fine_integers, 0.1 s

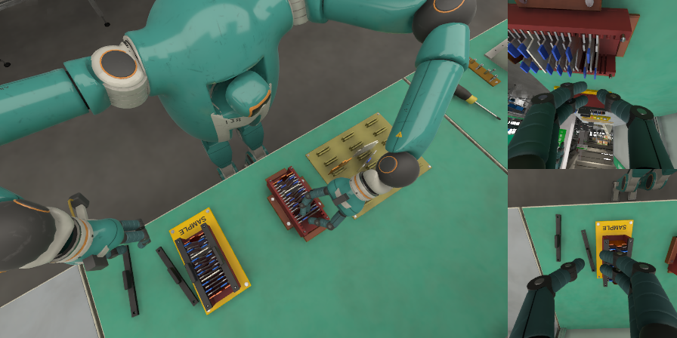R 342 -389 236, 0 0 -100, 0 100 0, 21, tips 0 -20 145, 12 18 147, -12 18 147. L 484 -10 113, -10 -62 -78, 99 -6 -8, 13, tips 0 15 145, 12 -16 146, -12 -14 147. Base. Camera 501 -175 713, -32 17 -93, 53 85 -3
34156,-38929,23586,-23,-31382,2,2127,0,-1999,14541,1152,1838,14673,-1151,1838,14673,48414,-1049,11317,18901,18416,-7467,1251,0,1500,14507,1151,-1555,14646,-1151,-1366,14654,0,0,0

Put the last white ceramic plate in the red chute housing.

34147,-38926,23591,-24,-31383,3,2156,0,-1991,14496,1151,1897,14625,-1152,1898,14625,47791,1219,12101,19337,18683,-6987,1251,0,1533,14476,1152,-1470,14686,-1151,-1328,14626,-7,0,0
